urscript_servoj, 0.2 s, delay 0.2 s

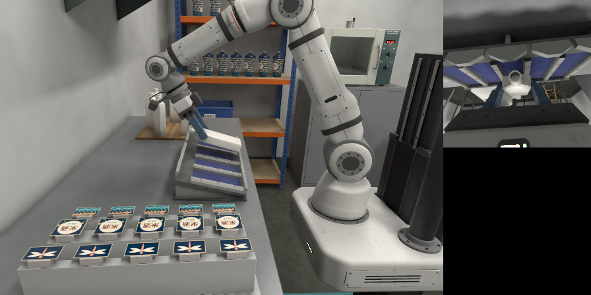R joints 16 22 98 -8 91 -12, 444 -139 115, -54 0 -84, -3 -100 1, 58. Torso joints 378. Base. Camera 427 712 383, -4 -94 -35, -100 4 2
servoj([0.2726, 0.3774, 1.7158, -0.1396, 1.5969, -0.2036])
rq_move(121)
set_torso([0.378])
set_base([0.000, 0.000, 0.0000])

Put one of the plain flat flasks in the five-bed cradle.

servoj([0.2492, 0.4344, 1.7098, -0.1357, 1.6133, -0.1888])
rq_move(144)
set_base([0.000, 0.000, -0.0002])
